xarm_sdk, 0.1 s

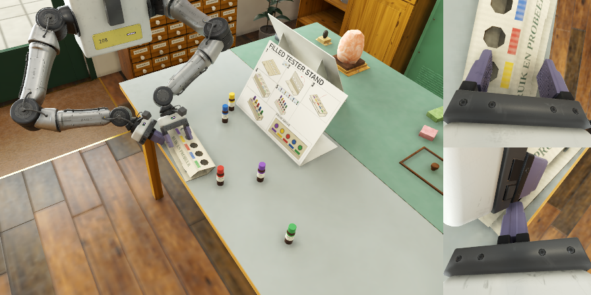R 565 -31 22, 62 62 -48, 70 -71 0, 0. L 618 21 39, 71 1 -70, 2 -100 0, 68. Base. Camera 1516 -334 986, -60 36 -72, 50 86 1
right.set_servo_cartesian([564.6, -30.9, 22.4, 179.9, -61.5, 44.8])
right.set_gripper_position(0)
left.set_servo_cartesian([617.8, 21.3, 39.0, 180.0, -45.4, 0.9])
left.set_gripper_position(617)
base.move(0.0, 0.0, 0.0)

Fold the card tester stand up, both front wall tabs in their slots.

right.set_servo_cartesian([564.5, -30.5, 15.5, 179.9, -61.0, 44.7])
left.set_servo_cartesian([617.1, 23.2, 30.5, 177.7, -45.1, 2.5])
left.set_gripper_position(543)
base.move(0.0, 0.1, 0.0)
